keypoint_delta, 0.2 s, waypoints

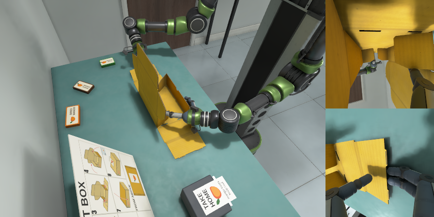R -97 702 826, 16 91 -37, -38 41 83, 29, tips 0 -24 129, 12 23 130, -12 23 130. L 67 650 530, -60 34 72, -80 -17 -58, 126, tips 0 74 145, 12 -75 146, -12 -73 146. Base. Camera 714, 2 78 62, 100 -2 0

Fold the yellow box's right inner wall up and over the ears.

R529476459489478462473503490t500490500i500511500m500511500 L500514501512512508499490498t500491503i500501500m500500500 B500500500
